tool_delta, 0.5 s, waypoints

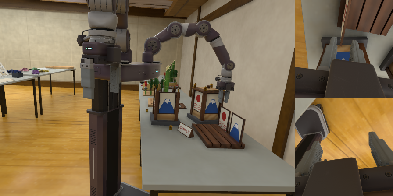R -115 94 480, 0 100 0, -45 0 -90, 94. L 500 245 1129, 0 100 0, -100 0 -5, 28. Base. Camera 443, 1 22 98, 100 -5 0

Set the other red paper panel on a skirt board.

R500500500 L505496544 B500500500
